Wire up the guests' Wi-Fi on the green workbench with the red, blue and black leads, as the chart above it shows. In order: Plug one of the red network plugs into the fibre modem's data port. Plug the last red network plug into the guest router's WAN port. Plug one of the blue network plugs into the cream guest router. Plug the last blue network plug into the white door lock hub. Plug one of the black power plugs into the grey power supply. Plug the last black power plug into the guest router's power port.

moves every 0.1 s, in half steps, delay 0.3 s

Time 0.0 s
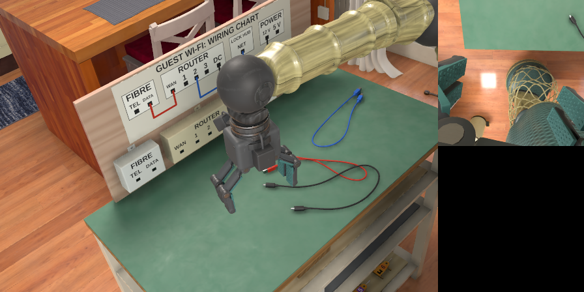C540 R498651395500600500590500544112e593613467

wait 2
R497502503499502502500
R492504507500504504500
R487504514499508506500
R481506518498510510500
R477508522497514512500
R472510529495516515500
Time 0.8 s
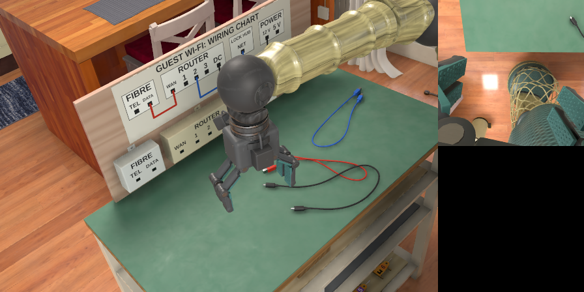C540 R496652396498600500591502542112e593613467

R468510536496518518500
R465512544495520520500e526502520
R461510548494522524500
R458510554493524525500
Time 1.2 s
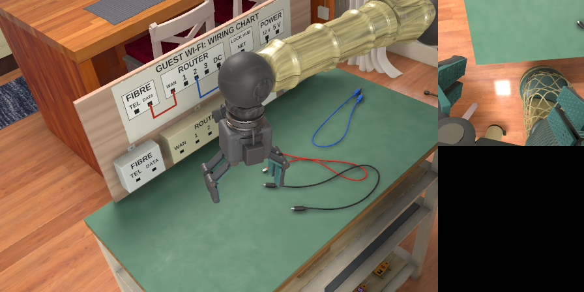C540 R491654402488599498594513531112e595615470

R455510561492526527500
R452510568491526529500e534512531
R454508574490528533500e539510531
R456504579489528534500e544514535
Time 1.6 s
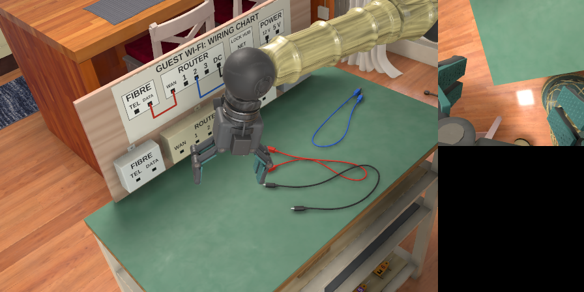C540 R482656413470595497594530513112e601617475

R458506584487526534500e545518536
R460506589486524536500e547520536
R465502592485524537500e549524537
R472500593485522539500e552524536
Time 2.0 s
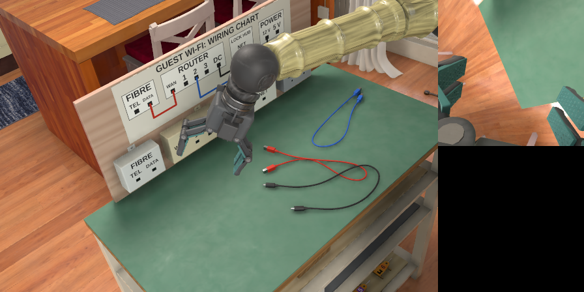C540 R472658430448585498585552491112e608620482

R475500590485518539500e552522532
R480500585487514538500e549520528
R483498578492508538500e544516524
R484494565498500539500e538512519
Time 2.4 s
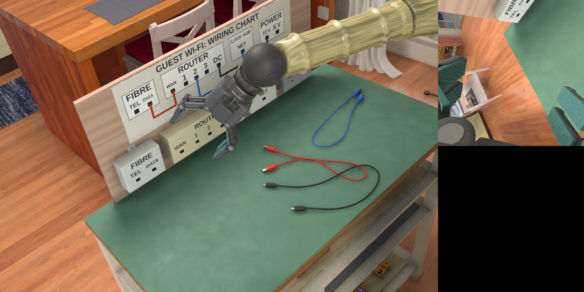C540 R464658450426568500565570471112e619625490

R484494545505494537500e528504510
R482494520514486533500e515492500
R482494496523480528500e503484493
R482498481528476521500e494482489
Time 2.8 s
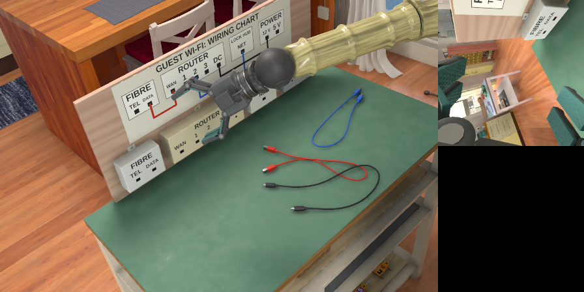C540 R460658466410544501541584466112e628628495

R488506468530472516500e489480486
R491514461532468512500e486476483
R497524457533466508500e485474480
R505534459533464504500
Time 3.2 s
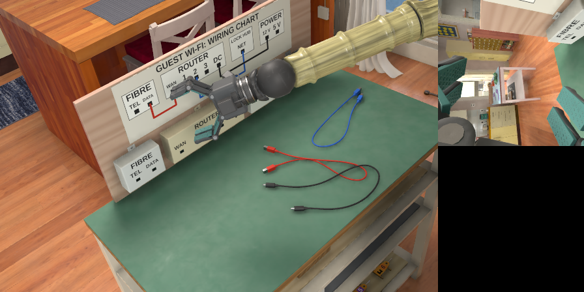C540 R457657465404527491528595487112e629625494

R512544464532464497500
R517554472532464492500e483468475
R523560484532466488500e485476480
R530568502532468483500e485474476
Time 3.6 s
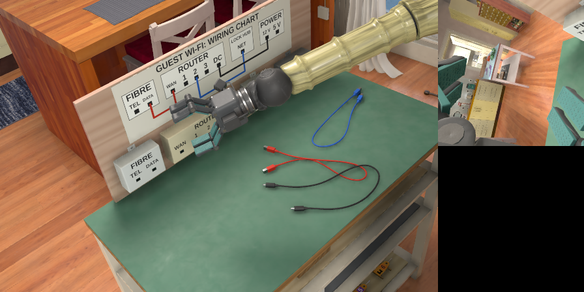C540 R457664456408527473523596519112e626620490

R538570519531468479500e484470471
R544570535529472474500e484470471
R547570552529476469500e483468470
R554568566530480467500e483470470
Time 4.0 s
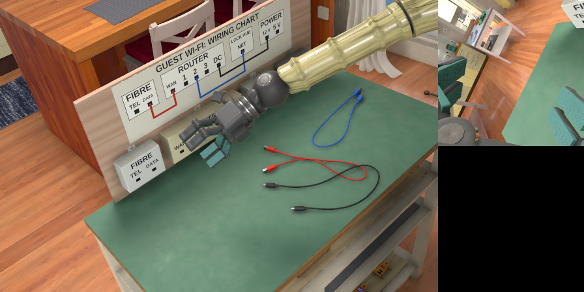C540 R463678454420544459523585547112e623614485

R559558579531484466500e484472471
R564550588530488463500e484474471
R565540590528492462500e484476473
R567528591528496462500e485478474
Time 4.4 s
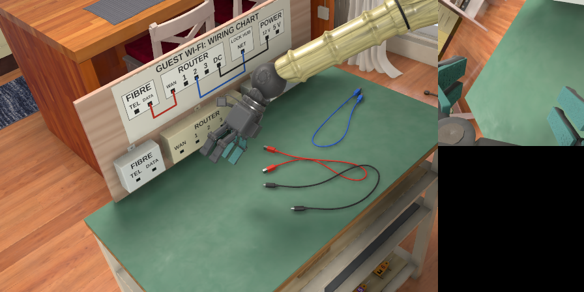C540 R474693466440569460530566569112e620609480

R567520589527498464500e485478474
R565510584524500467500e487480475
R561502580523502469500e488482477
R557498574521504472500e487486479
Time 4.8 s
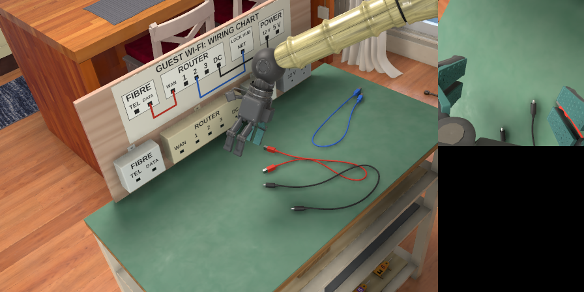C540 R489701486465590473541540582112e617604475

R552492565518504475500e488486482
R544490555516504479500e489490484
R537490545514504482500e492492488
R530492535511502485500e493494490
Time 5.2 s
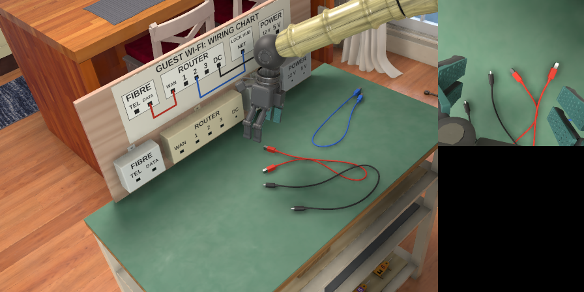C540 R503702504485598489549517586112e616601471

R520490524507502490500e493494490
R511492514505502494500e494496493
R506498507
R502500501
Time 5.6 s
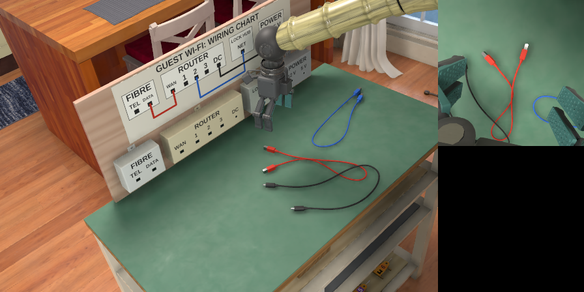C540 R511700513498600498552503585112e615599468

hold
hold
hold
hold
R500518504504500506460
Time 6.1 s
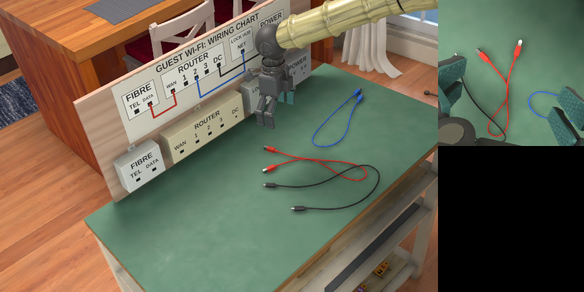C540 R512699515500600500553500585112e614598468

R500538511508500512460
R502564514511500516460
R503584512511498516460
R501590507508498512460e497524521
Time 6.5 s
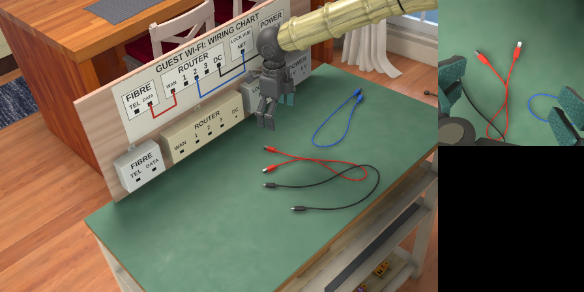C540 R512702515497600502553500585110e615598468

R500582504504500506464e488528521
R502560501
R500536500
R501516498
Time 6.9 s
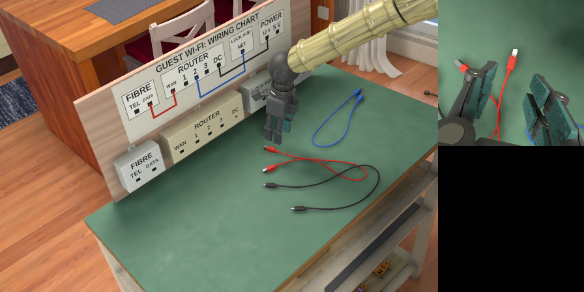C540 R513720518487599508552500586035e615601471

hold
R500500500
hold
R498502499500500500489
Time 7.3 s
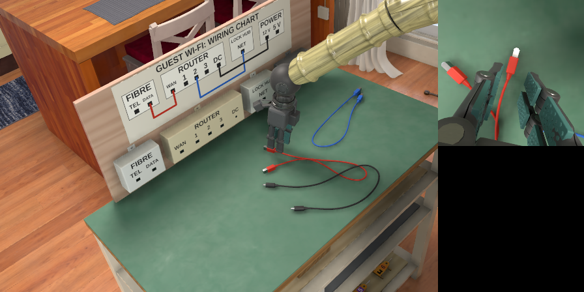C540 R513727518487599508552500585032e613605473

R495510496
R494520495501498503500
R495524498
R498524499
R501520498
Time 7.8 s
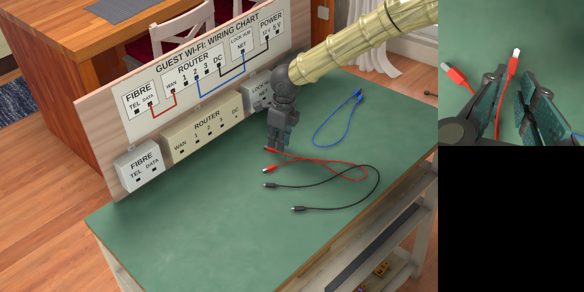C540 R512728518487599508552500585021e612605473

R499514497
R500506500
R500504500500500500490
R500504500500500500479
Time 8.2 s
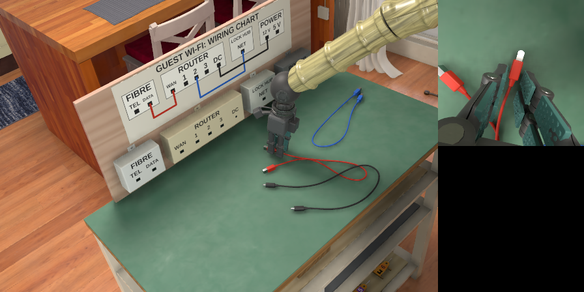C540 R512734517486599508551500586021e610607474

hold
hold
hold
hold
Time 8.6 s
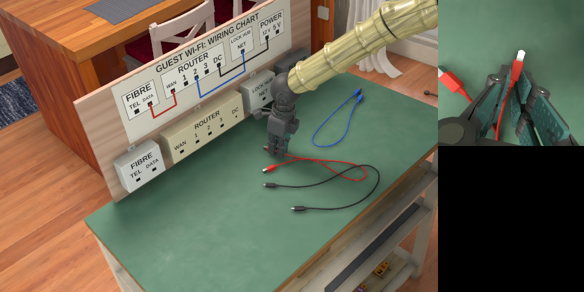C540 R512734517486599508551500586012e610608474

R502488501498500499500
R499470502497500503500
R489442500493504510500
R473422497486506518500e551496523
R442428494477508527500e550526544
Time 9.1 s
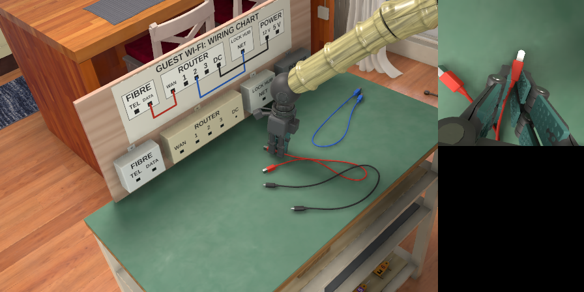C540 R512733517486599508551500586012e611607474

R415450490468510536500
R401472482463510538500
R399480472462512540500
R404488459460512541500
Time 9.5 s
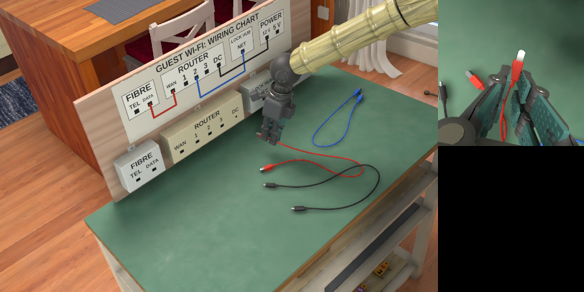C540 R505719516473596499554516583012e619608479

R410494447460510541500
R418500439458510540500
R423504433459508538500e509624554
R427506428460506535500e506630546
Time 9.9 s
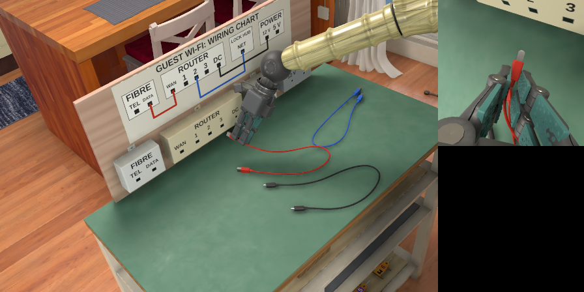C540 R484714510447582477550552569012e622625491

R432508426461506533500e496636538
R435510425461504533500e491648529
R436510423462502531500e481656518
R435512429463502529500e475666506
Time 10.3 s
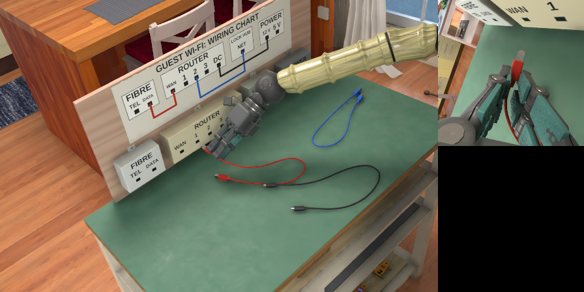C540 R466714496426555460536581546012e623649502

R436514438465502528500e465666491
R439522460469502526500
R445528486476502520500
R456528506485500513500
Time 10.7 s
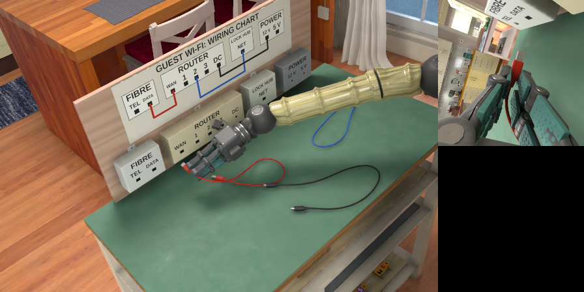C540 R452716481417525451517596520012e619680505

R465526515490500507500
R475520517494500504500
R483516514
R491510509
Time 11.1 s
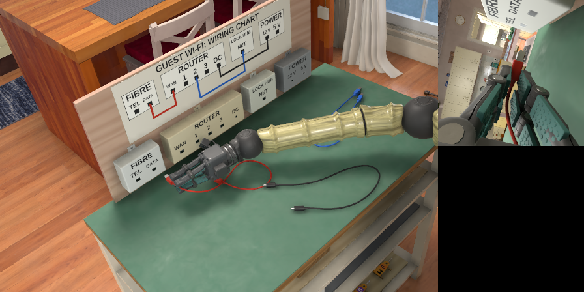C540 R440721477415503448502600503012e609706500

hold
hold
R500498500
hold
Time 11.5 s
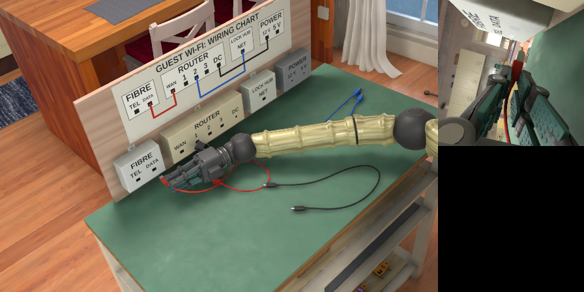C540 R436724480415500448500600500012e605711497

hold
R498498499
R497496503
R493492506
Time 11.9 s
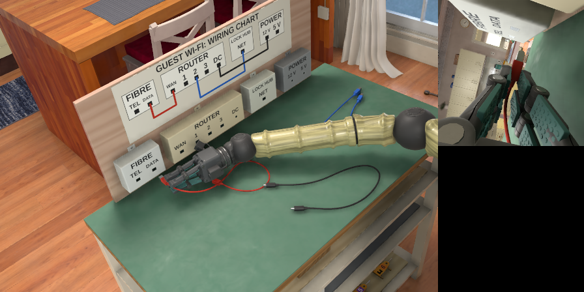C540 R436724480415501448501600500012e604710497

R492492507
R495492506
R495492506
R495492506
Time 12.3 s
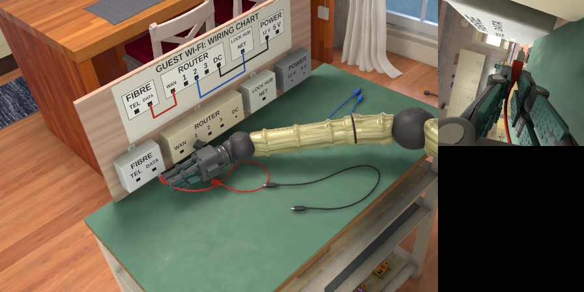C540 R435723481415501448500600500012e603710496

R493494506499500502500
R493494506
R493494506
R493494506
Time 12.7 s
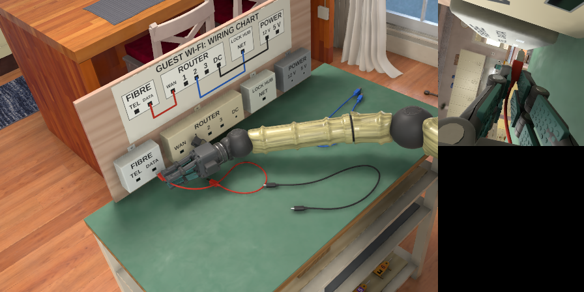C540 R434721483415500448500600500012e602708496

R494496508
R494500508
R492500507
R491500509
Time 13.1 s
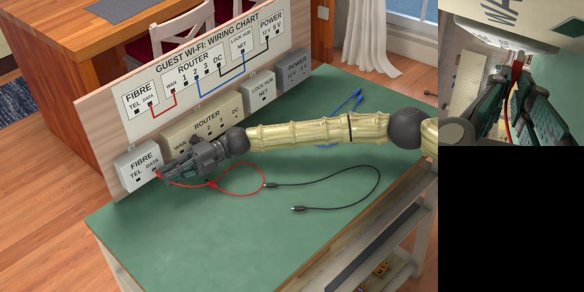C540 R432720484415500448500600500012e600708495

R491500511
R491500511
R491500511
R487500514
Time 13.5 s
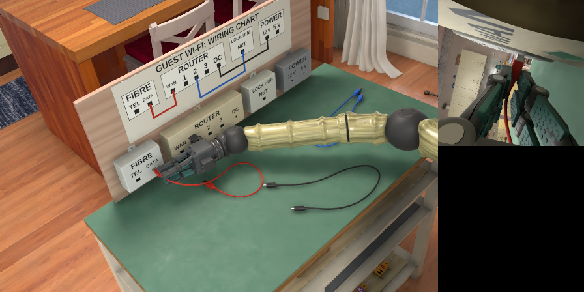C540 R431720486415500447500600500012e598708494

R484500517
R485500515
R498500499500502500500
R500500500500504500500
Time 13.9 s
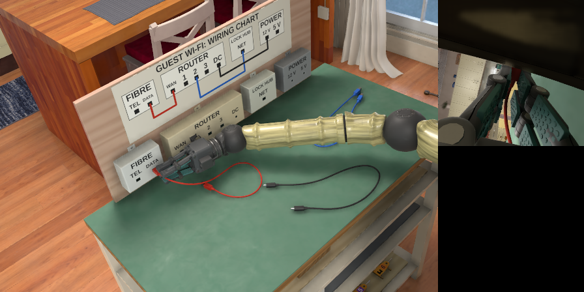C540 R430720487415500447500600500012e596707493

hold
R499500502
hold
hold
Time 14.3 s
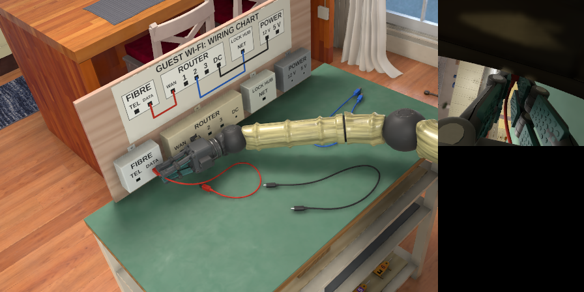C540 R430720487415499447499600500012e596707493

R500500500500502500500
hold
hold
hold
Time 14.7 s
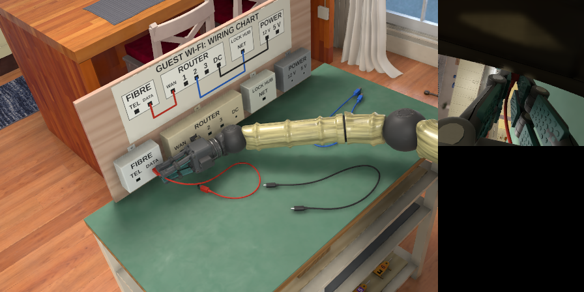C540 R430720487415500447500600500012e596707493

hold
hold
hold
R503500499
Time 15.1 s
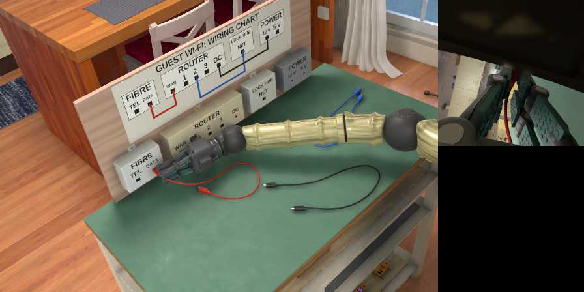C540 R430720487415500448500600500012e597707493

hold
hold
hold
hold
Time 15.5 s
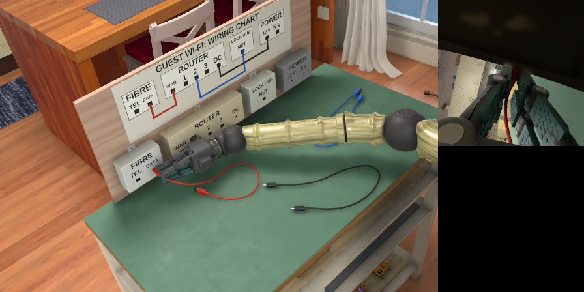C540 R430720487415500448499600500012e597707493

hold
hold
hold
hold
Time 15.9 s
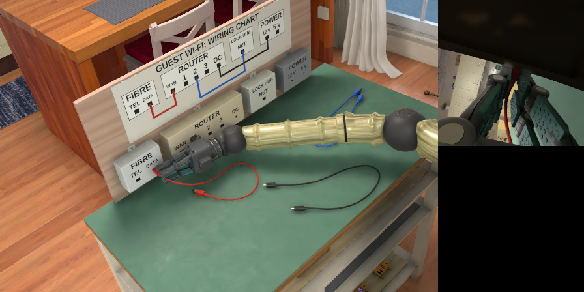C540 R430720487415500448499600500012e597708493

hold
hold
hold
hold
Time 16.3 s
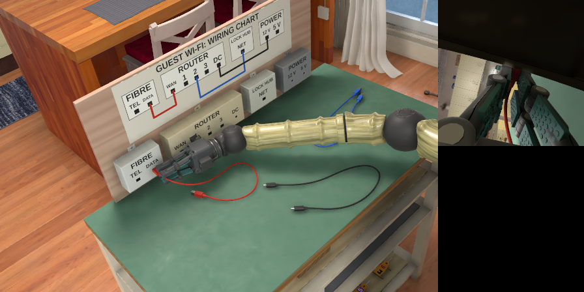C540 R430720487415500448499600500012e597708493

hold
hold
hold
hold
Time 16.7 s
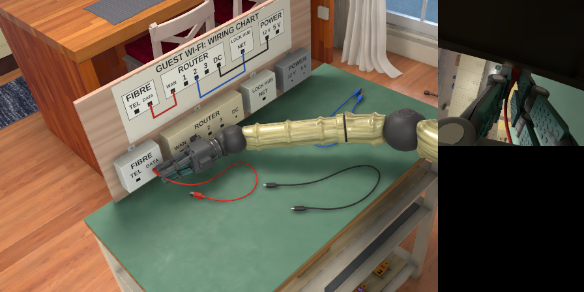C540 R430720487415500448499600500012e597708493

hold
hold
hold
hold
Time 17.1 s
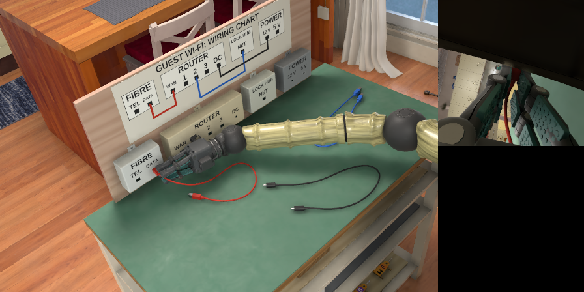C540 R430720487415500448499600500012e597708493

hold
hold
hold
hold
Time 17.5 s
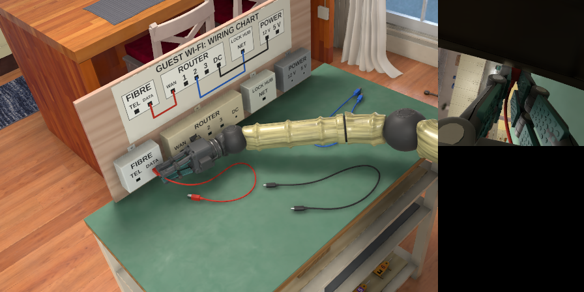C540 R430720487415500448499600500012e597708493

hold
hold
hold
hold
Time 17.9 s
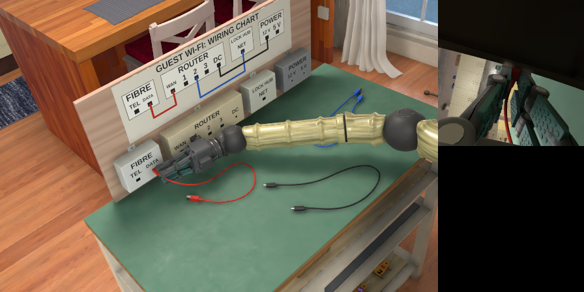C540 R430720487415500448499600500012e597708493

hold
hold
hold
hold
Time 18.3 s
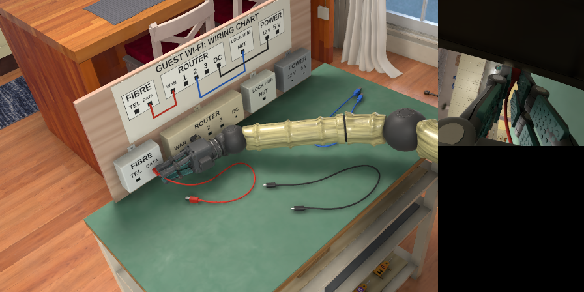C540 R430720487415500448499600500012e597708493

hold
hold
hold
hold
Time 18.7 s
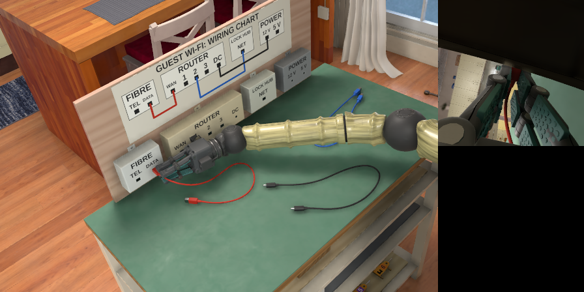C540 R430720487415500448499600500012e597708493

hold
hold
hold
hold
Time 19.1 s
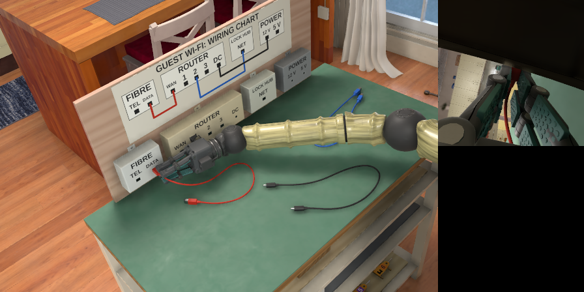C540 R430720487415500448499600500012e597708493

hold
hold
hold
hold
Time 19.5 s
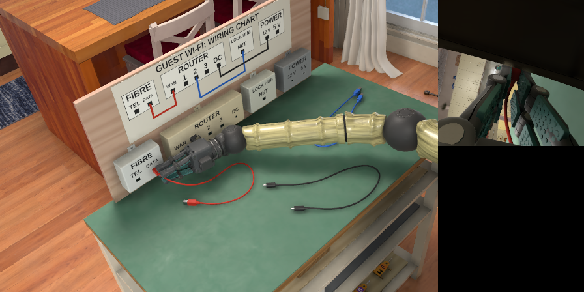C540 R430720487415500448499600500012e597708493

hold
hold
R500500500
hold
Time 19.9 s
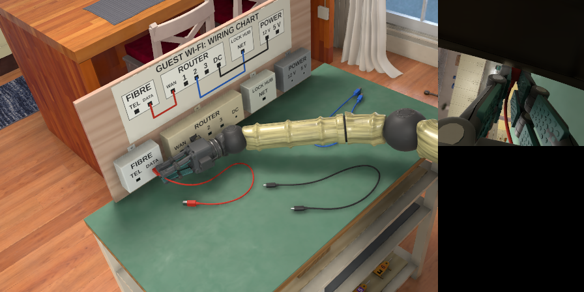C540 R430720487415500448499600500012e597708493

hold
hold
R500500500500500500520
R503500499
hold
R503498499
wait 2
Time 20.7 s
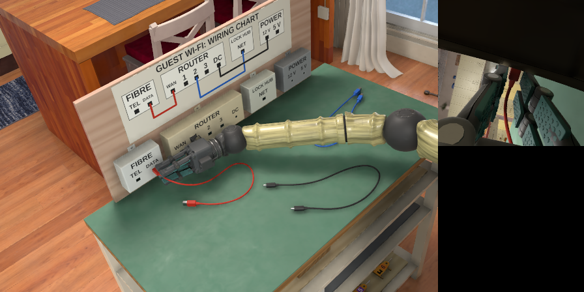C540 R430720487415500448499600500030e597708493

R502500501
R514500504
R527498508502500496500
R544488504514502482500
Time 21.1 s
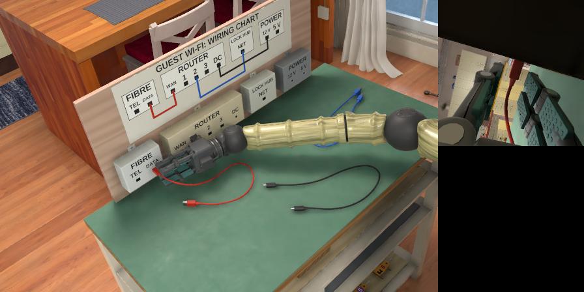C540 R431720487415500448499600500032e597708493

R554478498527502468500e551378543
R547470488533500460500
R532472482537498457500e508338501
R525472478539498456500e492348483
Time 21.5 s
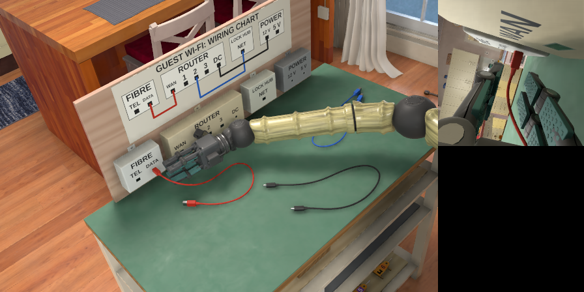C540 R438719488415511449508599507032e604701498

R525476478542496455500e480354467
R523476478546492461500e467356452
R519482478547486464500e458364437
R515488476547480468500e450384430
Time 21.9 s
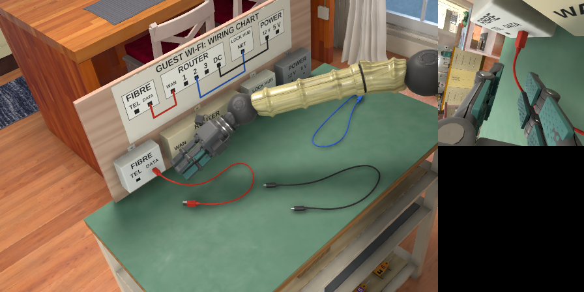C540 R445713483424550457538586533032e608668500

R515490476548476471500e450408431
R513494475545470474500e452432437
R511496476542464475500e452450441
R509502475539462476500e454474451
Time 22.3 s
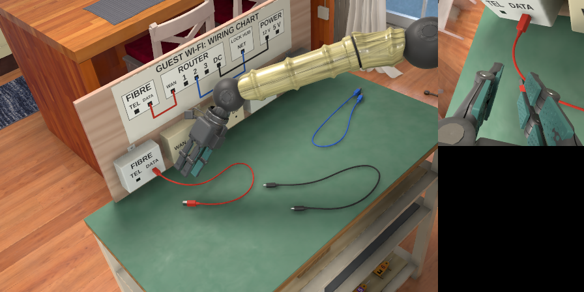C540 R450710479445579473550558564032e600640488

R509508475537460477500e456484456
R509522475533458475500e450494456
R506534476531460474500e446500454
R504560482522470479500e451516467
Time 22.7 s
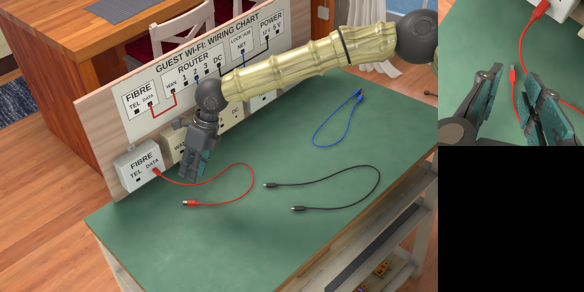C540 R452710474465593488537525589032e591629476

R502578490513482486500e462530483
R502568501
R500546504502498496500
R501520503
